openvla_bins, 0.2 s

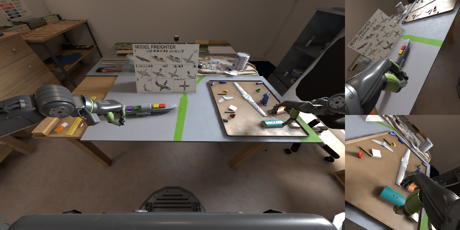R 548 14 590, 0 66 75, -7 -75 66, 61, tips 15 9 124, 24 85 125, 6 84 125, -10 40 66, -21 39 59. L -222 31 491, 1 65 76, -54 64 -54, 0, tips 15 -41 124, 24 -49 125, 6 -50 125, -10 -41 61, -21 -40 55. Base. Head 0 49. Camera 534, 0 -65 -76

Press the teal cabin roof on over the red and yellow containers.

127 128 128 128 128 128 161 128 128 128 128 128 128 128 128 128 128 128 128 128 128 128 128 128 128 128 128 128 0 128 128 128 128 128 128 128 128 128 128 128 128 128 128 128 128 128 128 128 128
